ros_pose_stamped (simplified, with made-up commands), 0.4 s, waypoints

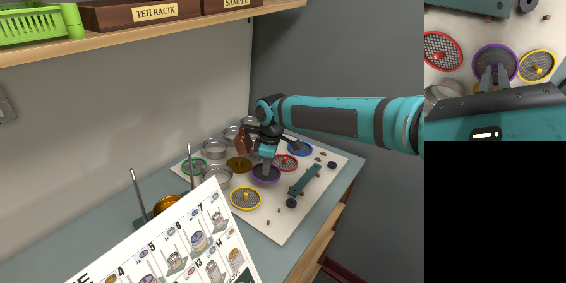R 697 -64 862, 0 0 -100, -59 81 0, 13. Base. Camera 252 413 1407, 71 -43 -56, -54 -84 -3
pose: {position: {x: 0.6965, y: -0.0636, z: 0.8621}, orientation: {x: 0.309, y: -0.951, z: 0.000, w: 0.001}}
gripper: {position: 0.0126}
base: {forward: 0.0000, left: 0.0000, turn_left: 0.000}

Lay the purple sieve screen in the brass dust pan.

pose: {position: {x: 0.6542, y: 0.0684, z: 0.9477}, orientation: {x: 0.507, y: -0.862, z: -0.006, w: -0.010}}
gripper: {position: 0.0000}
